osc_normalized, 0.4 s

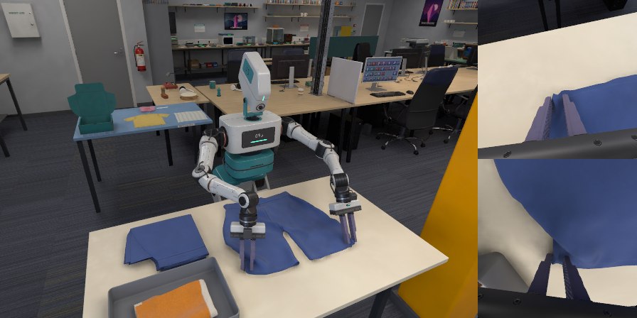R 697 -341 779, 34 -17 -93, 47 88 1, 24. L 755 128 779, 52 -6 -85, -12 -99 1, 23. Base. Camera 1375 -700 1635, -80 38 -46, 42 91 1

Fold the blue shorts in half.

[0.000, 0.003, -0.003, 0.004, 0.007, 0.001, 0.70, 0.000, 0.000, 0.000, 0.005, -0.003, 0.004, 0.61, 0.000, 0.000, 0.000]
